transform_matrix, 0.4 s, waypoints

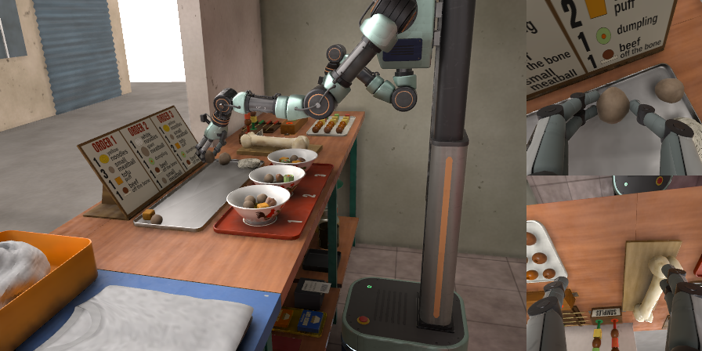R 363 -232 997, 24 0 -97, 3 100 0, 126, tips 0 -75 146, 12 74 147, -12 74 147. L 700 187 917, 45 -20 -87, -40 -92 0, 41, tips 0 29 145, 12 -28 146, -12 -29 146. Base. Camera 7 1610 1380, 31 -89 -33, -95 -31 -5
right matrix: -0.970 0.028 0.242 0.363 0.029 1.000 -0.002 -0.232 -0.242 0.005 -0.970 0.997; gripper: 0.126; thumb: 0.000 -0.075 0.146; index: 0.012 0.074 0.147; middle: -0.012 0.074 0.147
left matrix: 0.795 -0.403 0.453 0.700 -0.353 -0.915 -0.196 0.187 0.494 -0.004 -0.870 0.917; gripper: 0.041; thumb: 0.000 0.029 0.145; index: 0.012 -0.028 0.146; middle: -0.012 -0.029 0.146
base: 0.000 0.000 0.000

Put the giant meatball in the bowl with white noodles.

right matrix: -0.970 0.028 0.242 0.363 0.028 1.000 -0.003 -0.232 -0.242 0.004 -0.970 0.997
left matrix: 0.607 -0.738 0.294 0.595 -0.668 -0.675 -0.313 0.246 0.429 -0.006 -0.903 0.947; gripper: 0.026; thumb: 0.000 0.026 0.144; index: 0.012 -0.026 0.146; middle: -0.012 -0.026 0.146
